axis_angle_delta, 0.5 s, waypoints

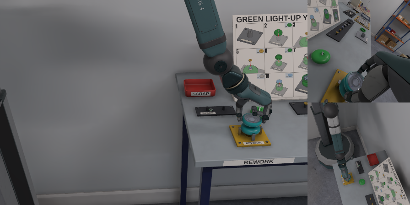R 676 -76 66, 6 13 -99, 94 -34 2, 34, tips 17 12 124, 16 77 125, 7 44 70. Camera 263 -808 627, 14 83 -53, 98 -17 -2

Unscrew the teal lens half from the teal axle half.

position: -0.1 0.4 0.0; rotation: -0.67 -0.06 0.74 62.8; gripper: 1.9; thumb: -0.2 1.3 -0.1; index: 0.1 -1.3 -0.2; middle: 0.0 0.0 -0.6
